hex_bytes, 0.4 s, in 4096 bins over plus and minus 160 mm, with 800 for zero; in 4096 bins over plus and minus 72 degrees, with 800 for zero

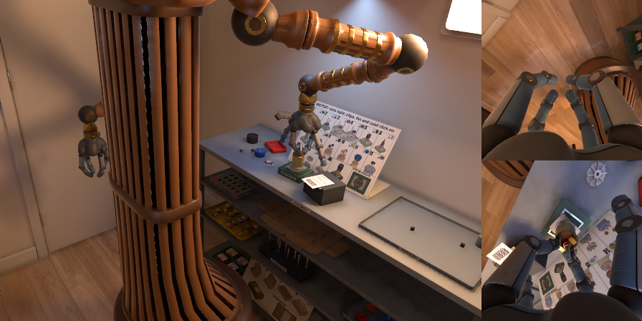R 289 668 1416, 2 100 2, 82 -3 58, 10, tips 0 -14 177, 121 0 174, 0 16 178, -126 0 173. L -628 887 1548, 0 100 0, 63 0 77, 30, tips 0 25 179, 24 0 179, 0 -25 179, -25 0 179. Base. Camera 1589, 2 45 89, 100 -5 0

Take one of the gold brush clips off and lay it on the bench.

8087D97F76EF806801FFF8007F980C7C480081F800800800854800832800800800800800800D85800800800800800800800800800800800800800800800
